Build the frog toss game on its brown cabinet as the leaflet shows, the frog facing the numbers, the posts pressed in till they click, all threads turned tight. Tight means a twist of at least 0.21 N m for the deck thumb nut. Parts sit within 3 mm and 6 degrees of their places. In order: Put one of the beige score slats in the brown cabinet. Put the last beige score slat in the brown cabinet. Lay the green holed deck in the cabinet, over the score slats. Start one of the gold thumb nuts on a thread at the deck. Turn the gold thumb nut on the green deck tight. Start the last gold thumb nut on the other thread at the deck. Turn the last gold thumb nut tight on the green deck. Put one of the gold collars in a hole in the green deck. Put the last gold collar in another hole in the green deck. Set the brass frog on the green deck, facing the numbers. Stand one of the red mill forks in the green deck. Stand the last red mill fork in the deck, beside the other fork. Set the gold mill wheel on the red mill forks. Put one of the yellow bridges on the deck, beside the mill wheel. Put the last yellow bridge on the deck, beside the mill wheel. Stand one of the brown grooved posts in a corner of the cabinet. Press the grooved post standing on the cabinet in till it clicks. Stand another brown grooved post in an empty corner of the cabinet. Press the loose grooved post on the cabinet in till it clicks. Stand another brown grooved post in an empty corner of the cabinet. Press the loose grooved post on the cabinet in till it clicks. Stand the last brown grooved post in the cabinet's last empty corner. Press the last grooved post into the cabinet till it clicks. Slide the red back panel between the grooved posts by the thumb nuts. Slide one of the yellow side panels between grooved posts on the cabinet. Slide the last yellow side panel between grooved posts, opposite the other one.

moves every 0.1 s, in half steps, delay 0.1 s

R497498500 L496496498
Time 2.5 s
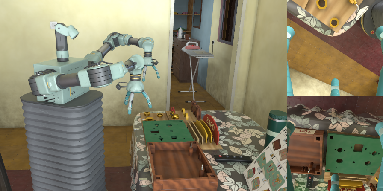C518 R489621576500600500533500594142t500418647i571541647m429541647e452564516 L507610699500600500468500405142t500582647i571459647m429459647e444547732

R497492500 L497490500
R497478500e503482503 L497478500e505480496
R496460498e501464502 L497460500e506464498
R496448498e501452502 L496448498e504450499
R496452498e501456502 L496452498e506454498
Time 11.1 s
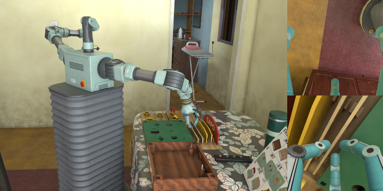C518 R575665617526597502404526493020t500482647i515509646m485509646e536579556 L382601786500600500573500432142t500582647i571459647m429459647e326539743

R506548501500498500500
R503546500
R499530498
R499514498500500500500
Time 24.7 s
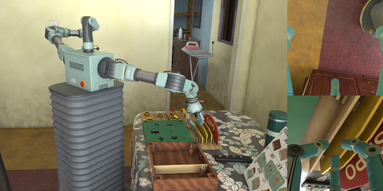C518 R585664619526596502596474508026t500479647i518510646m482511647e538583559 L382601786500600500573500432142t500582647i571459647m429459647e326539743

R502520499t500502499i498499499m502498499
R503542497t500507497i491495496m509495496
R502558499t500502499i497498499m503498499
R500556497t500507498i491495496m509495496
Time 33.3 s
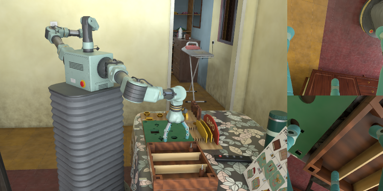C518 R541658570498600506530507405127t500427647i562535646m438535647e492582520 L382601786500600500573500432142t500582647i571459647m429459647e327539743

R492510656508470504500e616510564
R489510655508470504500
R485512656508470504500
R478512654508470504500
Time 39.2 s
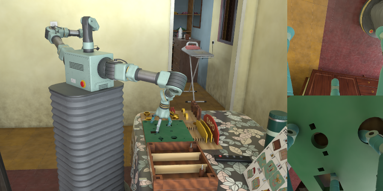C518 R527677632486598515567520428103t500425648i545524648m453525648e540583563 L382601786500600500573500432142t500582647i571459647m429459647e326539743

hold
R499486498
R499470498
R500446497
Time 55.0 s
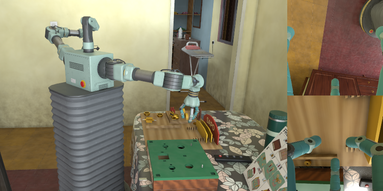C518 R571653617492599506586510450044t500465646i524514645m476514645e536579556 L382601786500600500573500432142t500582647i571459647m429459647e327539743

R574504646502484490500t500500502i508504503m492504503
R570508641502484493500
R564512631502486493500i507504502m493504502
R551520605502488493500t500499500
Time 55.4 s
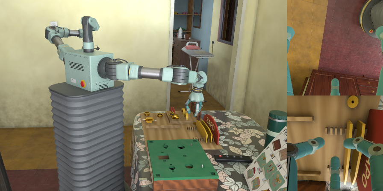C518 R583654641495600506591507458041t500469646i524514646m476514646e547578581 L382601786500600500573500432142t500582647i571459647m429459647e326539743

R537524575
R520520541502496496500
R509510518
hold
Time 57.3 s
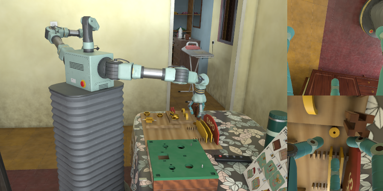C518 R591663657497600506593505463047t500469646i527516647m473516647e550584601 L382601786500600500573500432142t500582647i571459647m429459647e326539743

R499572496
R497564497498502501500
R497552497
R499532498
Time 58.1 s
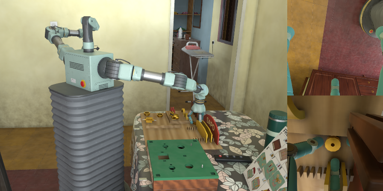C518 R592679656496600505593506462047t500468646i527516647m473516646e549593606 L382601786500600500573500432142t500582647i571459647m429459647e326539743

Rt500504500i496498500m503498500
Rt500505500i495497500m504498500
hold
Rt500505500i495497500m504498500
Rt500505500i495497500m504498500
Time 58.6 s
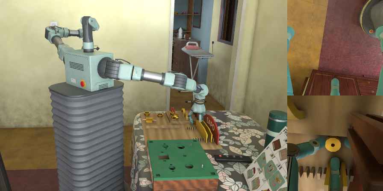C518 R592680656496600505593505462039t500473647i523514647m476514646e549593606 L382601786500600500573500432142t500582647i571459647m429459647e326539743

Rt500505500i495497500m504498500
Rt500505500i495497500m504498500
Rt500499500i499500499m504498500
Rm504498500
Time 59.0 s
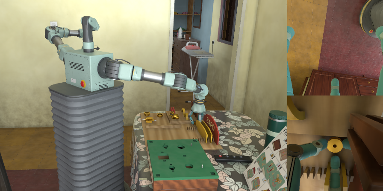C518 R592680656496600505593506463030t500477647i519511647m480512646e549593606 L382601786500600500573500432142t500582647i571459647m429459647e326539743

Rt500499499m504498500
Ri500499500m504498501
Rm503498500
Rm504497500
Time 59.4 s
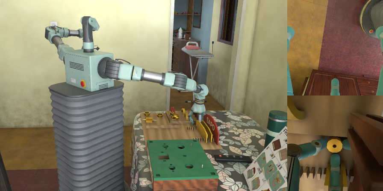C518 R592680656496600505593506462028t500476646i519512646m484510646e549593606 L382601786500600500573500432142t500582647i571459647m429459647e326539743

Rm504497500
Rm504497500
Rm504498500
Rm504497500
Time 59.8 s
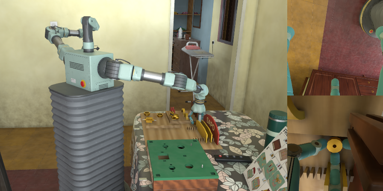C518 R592680656496600505593506462024t500476646i519512647m488507647e549593606 L382601786500600500573500432142t500582647i571459647m429459647e326539743

Rm504498500
Rm505497500
Rt500507497i490494495m509495494
Rt500515494i480488489m517490488
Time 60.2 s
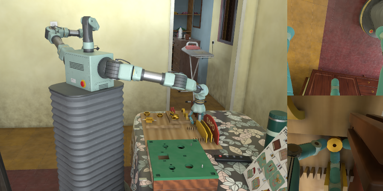C518 R592680656496600505593506462022t500476646i520511647m492505647e549593606 L382601786500600500573500432142t500582647i571459647m429459647e326539743

Rt500518492i477486486m518489485
R499494498t500514494i483489491m513493491
R497474497t500514494m512493491
R497448497i486488492m510495493
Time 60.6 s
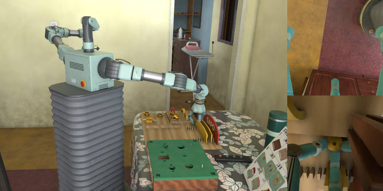C518 R592680656496600505593506463014t500478646i515511645m496502644e549593606 L382601786500600500573500432142t500582647i571459647m429459647e326539743

R499410496i486487491
R498378494
R497352487
R492338481t500515493i485485490m511494492
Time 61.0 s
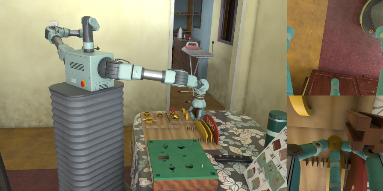C518 R592668656496600505593505462014t500478646i515511645m496502644e550587602 L382601786500600500573500432142t500582647i571459647m429459647e326539743

R488336463t500517492i483483488m513492491
R482346440498502501500t500519491i480482486m515491489
R473384403498504501500t500520490i479481485m516491488
R464426370
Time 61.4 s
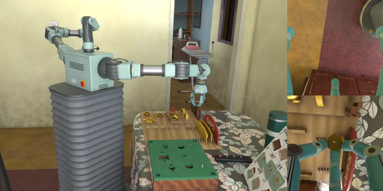C518 R590642651497600505593505462014t500478646i516510645m497501643e549573593 L382601786500600500573500432142t500582647i571459647m429459647e326539743

R458464346498504501500t500521489m515492489
R455480336500506500500
R455486333i480480484
R455488333498506501500
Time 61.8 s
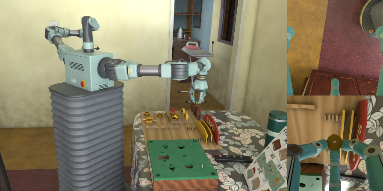C518 R584632629497600505592505460013t500478645i516510646m497501643e543570570 L382601786500600500573500432142t500582647i571459647m429459647e326539743

R455490336498506501500m513492490
R455490336
R454490334498506501500
R454492334e409552409
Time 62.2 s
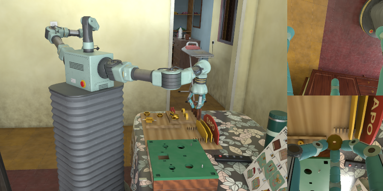C518 R578631601497600505590505457013t500478645i516510646m497501643e530577548 L382601786500600500573500432142t500582647i571459647m429459647e326539743

R454502334500506503500i479479483m512492491e405546417
R455516339e407522426
R458538343498506501500e404506431
R462562354m512493492e412494442
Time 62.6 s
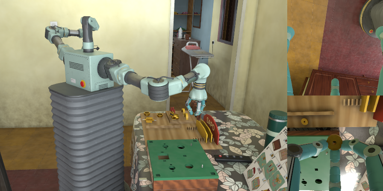C518 R570631574496600506589506454013t500478645i516510646m497501643e514585533 L382601786500600500573500432142t500582647i571459647m429459647e327538743

R467590380499504498500
R474608410
R484606446500502500500
R492588471i480478482m511493492e489532499
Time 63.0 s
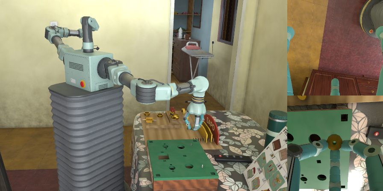C518 R565645553496600505588506452013t500478645i516510646m497501644e502585524 L382601786500600500573500432142t500582647i571459647m429459647e327539743

R497556490
R497526497
Ri480478483m510494493
hold
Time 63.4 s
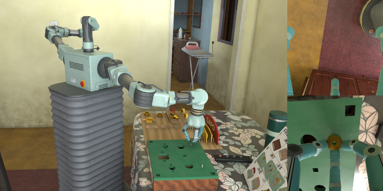C518 R564657549496600505588506452013t500478645i516509645m497501644e500589524 L382601786500600500573500432142t500582647i571459647m429459647e327538743

hold
hold
Rt501521489m509494494
hold
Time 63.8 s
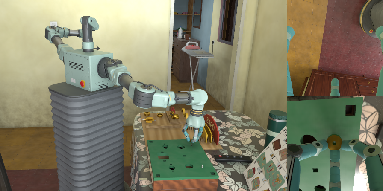C518 R564657549496600505588506452013t500478645i516509645m497501644e500590524 L382601786500600500573500432142t500582647i571459647m429459647e327538743

hold
hold
Rt501521489i481477483m508495495e503494500
Re504478499
Re510462500
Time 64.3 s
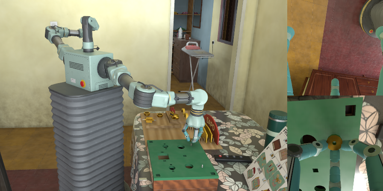C518 R564657549496600505588506452014t500478645i516509645m497502644e500589524 L382601786500600500573500432142t500582647i571459647m429459647e327538743

Re510450500
R498496501e511448501
Re510454502
Re511454504 Le500498500
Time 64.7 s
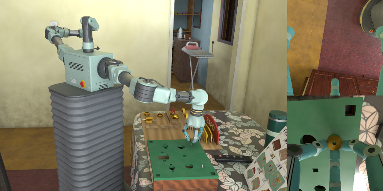C518 R564657549496600505588506452014t500478645i516509645m496502644e501583524 L382601786500600500573500432142t500582647i571459647m429459647e327539743

Rt501521489m507495496e512454508
R497498500e515454509
Re512458508
Re513458510
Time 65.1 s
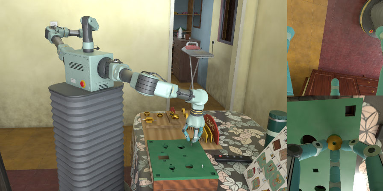C518 R564657549496600505588506452014t500478645i516509645m496502645e503575525 L382601786500600500573500432142t500582647i571459647m429459647e327538743

Re516456513
Re517456515
Re518458516
Re519460518
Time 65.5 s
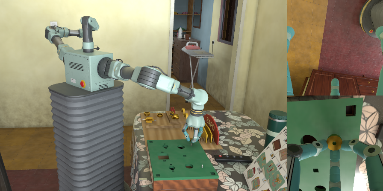C518 R564657549496600505588506452014t500478645i516509645m496502645e506568527 L382601786500600500573500432142t500582647i571459647m429459647e327538743

Re515464516
Rt501522488m506495495
hold
hold
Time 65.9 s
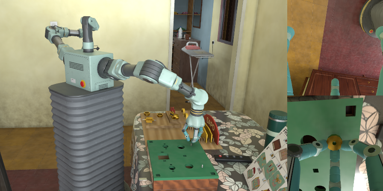C518 R564657549496600505587506452014t500478645i516509645m496502645e508562529 L382601786500600500573500432142t500582647i571459647m429459647e327538743

hold
R499498498502498499500t501522488m506496496
R496502495505488496500
R497506493506478495500
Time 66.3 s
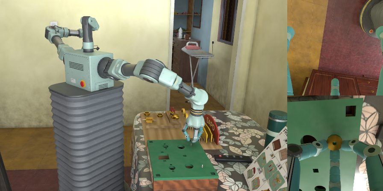C518 R564657549496600506588506452014t500478645i516510645m496502644e508562529 L382601786500600500573500432142t500582647i571459647m429459647e327538743

R498508491513470497500
R501508492518466501500t501522488m505496497
R502506496518470503500e495540491
R502506499511478501500e487556484
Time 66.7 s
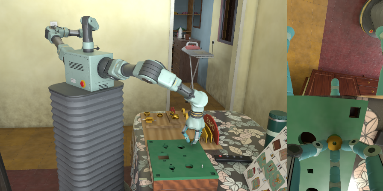C518 R564658548497599511594507466014t500478645i516510645m496502644e507563529 L382601786500600500573500432142t500582647i571459647m429459647e327538743

R501504502
R498504501
R497504500
R497506500
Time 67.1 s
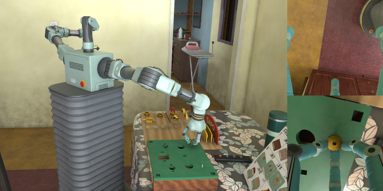C518 R564660549495599516596509475014t500478645i516510645m496502645e506570527 L382601786500600500573500432142t500582647i571459647m429459647e327538743

R497508500e503510500
R499508498
R499508498
R499506498
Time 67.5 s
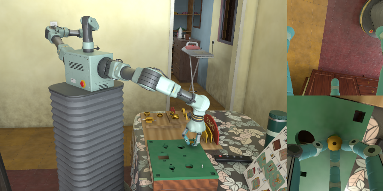C518 R564661549495599516596509475014t500478645i516510645m496502645e506571527 L382601786500600500573500432142t500582647i571459647m429459647e327538743

hold
R497496500
hold
hold
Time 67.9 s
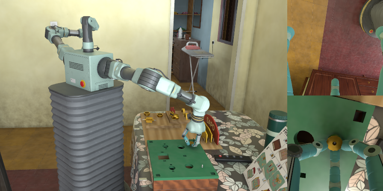C518 R564662549495599516596509475014t500478645i516510645m496502645e506571527 L382601786500600500573500432142t500582647i571459647m429459647e327538743

hold
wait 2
R495496507490500498500t501520490i479481484m504496497
R494496515482498497500t500509496i491491495m502498499
R490494523475498492500t500499500i501500500m499500500
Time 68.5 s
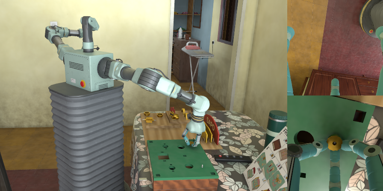C518 R564662549495599515596509475014t500478645i516510645m496502645e506571527 L382601786500600500573500432142t500582647i571459647m429459647e327538743

R490494526475498492500t500498500i503499500m499500499
R492494525t500497500i505499500m499501499
R493496516492500496500t500496500i505499500m500500498
Rt500494500i506500500m495503498
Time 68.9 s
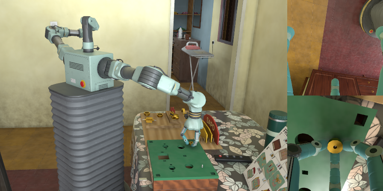C518 R563661551499600501597501475023t500476645i517513646m489506647e506568527 L382601786500600500573500432142t500582647i571459647m429459647e327538743

Rt500496501i506501501m489507498
Rt500499501i503501501m488507498
Rt500502501m490506499
R499498498500506500500t500506501i493496500m506497501
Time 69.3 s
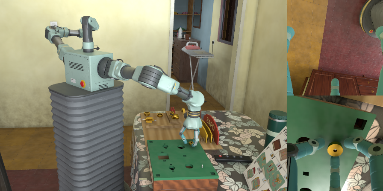C518 R563661552500600500597500475037t500471646i523513646m479512645e507568527 L382601786500600500573500432142t500582647i571459647m429459647e327538743

R499498498498516501500t500511500i489494500m507496501
R499498498498544501500t500511500m508495501
R498498501498582501500t500505500i495498500m504498500e499510498
R499498498500614500500t500499500i500501499m504498500
